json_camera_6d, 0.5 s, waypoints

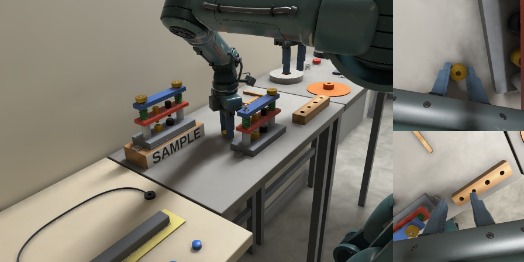R 286 -186 999, 7 89 45, 90 -26 35, 39. L 88 2 962, 8 89 45, 31 41 -86, 27. Base. Camera 456, -7 -89 -45
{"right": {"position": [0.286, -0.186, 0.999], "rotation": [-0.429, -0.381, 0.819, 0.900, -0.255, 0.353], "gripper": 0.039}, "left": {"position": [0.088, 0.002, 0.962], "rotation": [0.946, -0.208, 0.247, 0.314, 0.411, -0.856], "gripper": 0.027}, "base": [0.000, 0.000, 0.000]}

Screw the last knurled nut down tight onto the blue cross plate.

{"right": {"position": [0.286, -0.186, 0.999], "rotation": [-0.429, -0.382, 0.819, 0.900, -0.255, 0.353], "gripper": 0.039}, "left": {"position": [0.086, -0.049, 0.930], "rotation": [0.946, -0.208, 0.247, 0.314, 0.410, -0.856], "gripper": 0.000}, "base": [0.000, 0.000, 0.000]}
